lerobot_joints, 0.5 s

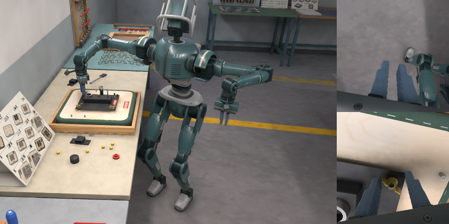R joints 94 90 -100 107 -92 84 51, 361 -470 111, 0 0 -100, -56 -83 0, 39. L joints 71 102 -66 120 97 -93 26, 295 453 186, -1 -1 -100, 11 -99 1, 14. Torso joints 398. Base. Camera 1635 916 1030, -75 -44 -50, -53 85 4
{"right_j1.pos": 93.8, "right_j2.pos": 89.9, "right_j3.pos": -100.0, "right_j4.pos": 107.0, "right_j5.pos": -91.8, "right_j6.pos": 84.3, "right_j7.pos": 51.2, "right_grip.pos": 35, "left_j1.pos": 71.2, "left_j2.pos": 102.1, "left_j3.pos": -65.6, "left_j4.pos": 120.5, "left_j5.pos": 97.2, "left_j6.pos": -93.4, "left_j7.pos": 25.8, "left_grip.pos": 13, "t1.pos": 397.9, "forward.pos": 0.0, "left.pos": 0.0, "turn_left.pos": 0.0}

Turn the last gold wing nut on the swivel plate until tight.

{"right_j1.pos": 93.0, "right_j2.pos": 92.6, "right_j3.pos": -99.0, "right_j4.pos": 103.6, "right_j5.pos": -91.7, "right_j6.pos": 84.1, "right_j7.pos": 37.3, "right_grip.pos": 35, "left_j1.pos": 71.2, "left_j2.pos": 102.2, "left_j3.pos": -65.6, "left_j4.pos": 120.5, "left_j5.pos": 97.2, "left_j6.pos": -93.4, "left_j7.pos": 25.7, "left_grip.pos": 13, "t1.pos": 397.9, "forward.pos": 0.1, "left.pos": -0.1, "turn_left.pos": 0.0}
